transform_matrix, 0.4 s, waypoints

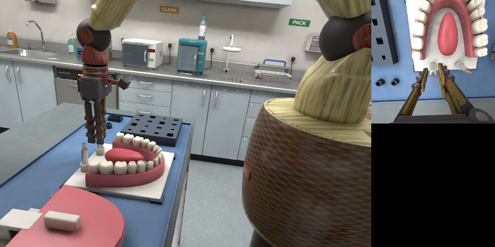R 642 -69 84, 0 0 -100, 11 99 0, 28. Base. Camera 415 565 404, -4 -92 -38, -100 0 10
matrix: -0.993 0.115 0.001 0.642 0.115 0.993 -0.001 -0.069 -0.001 -0.001 -1.000 0.084; gripper: 0.028
base: 0.000 0.000 0.000

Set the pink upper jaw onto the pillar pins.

matrix: -0.993 0.115 -0.001 0.635 0.115 0.993 -0.001 -0.031 0.001 -0.001 -1.000 0.141
